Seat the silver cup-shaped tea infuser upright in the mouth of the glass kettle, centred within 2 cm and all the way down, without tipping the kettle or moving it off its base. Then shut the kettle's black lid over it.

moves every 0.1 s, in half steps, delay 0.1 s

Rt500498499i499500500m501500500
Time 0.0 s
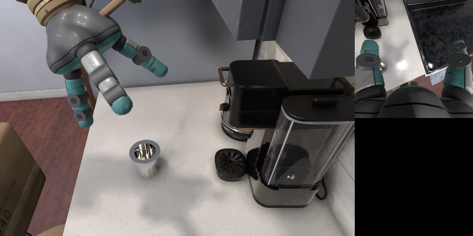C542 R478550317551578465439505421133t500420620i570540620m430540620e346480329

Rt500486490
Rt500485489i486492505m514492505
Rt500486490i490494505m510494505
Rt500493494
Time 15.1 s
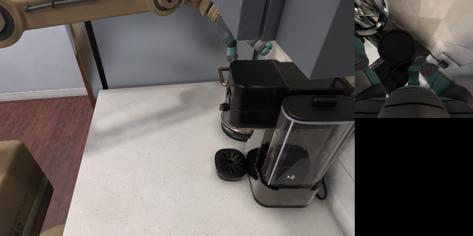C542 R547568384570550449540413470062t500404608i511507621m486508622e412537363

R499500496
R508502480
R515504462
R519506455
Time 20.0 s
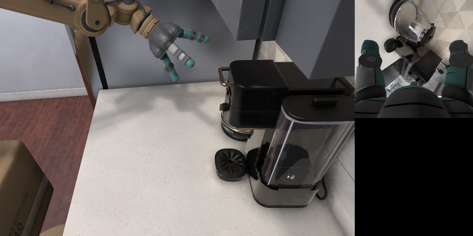C542 R504583401577557472554418480133t500420620i569540619m430540619e383512357

done
